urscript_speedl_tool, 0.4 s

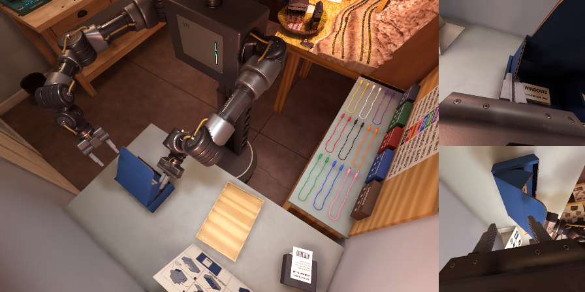R -474 811 403, 33 89 -32, 61 6 79, 66. L -289 967 332, -51 54 -67, -81 -3 59, 2. Base. Camera 1088, -2 88 48, 100 3 0

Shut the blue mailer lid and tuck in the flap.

speedl(in_tool([-0.110, 0.019, 0.079, 0.01, -0.02, 0.02]), a=5) # right
rq_move(74) # right
speedl(in_tool([0.000, 0.000, 0.000, 0.00, 0.00, 0.00]), a=5) # left
rq_move(255) # left
set_base([0.000, 0.000, 0.000])
